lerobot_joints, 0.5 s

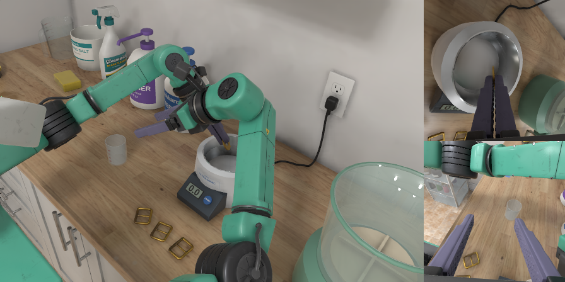R joints 79 11 -47 62 -73 90 -54, 452 111 240, -21 79 -57, 97 26 0, 61. L joints 81 20 -46 51 -104 86 56, 617 40 153, 30 -49 -82, 44 -69 57, 2. Torso joints 729. Camera 58 -377 692, 61 49 -62, 67 -74 7
{"right_j1.pos": 78.8, "right_j2.pos": 11.2, "right_j3.pos": -46.8, "right_j4.pos": 61.8, "right_j5.pos": -73.5, "right_j6.pos": 89.7, "right_j7.pos": -54.1, "right_grip.pos": 76, "left_j1.pos": 80.8, "left_j2.pos": 20.3, "left_j3.pos": -45.9, "left_j4.pos": 51.2, "left_j5.pos": -104.1, "left_j6.pos": 85.7, "left_j7.pos": 55.7, "left_grip.pos": 2, "t1.pos": 729.4}

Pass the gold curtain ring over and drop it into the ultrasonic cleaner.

{"right_j1.pos": 78.9, "right_j2.pos": 11.1, "right_j3.pos": -46.8, "right_j4.pos": 61.8, "right_j5.pos": -73.5, "right_j6.pos": 89.7, "right_j7.pos": -54.0, "right_grip.pos": 76, "left_j1.pos": 75.3, "left_j2.pos": 17.3, "left_j3.pos": -48.0, "left_j4.pos": 48.0, "left_j5.pos": -105.7, "left_j6.pos": 77.9, "left_j7.pos": 52.9, "left_grip.pos": 0, "t1.pos": 729.5}
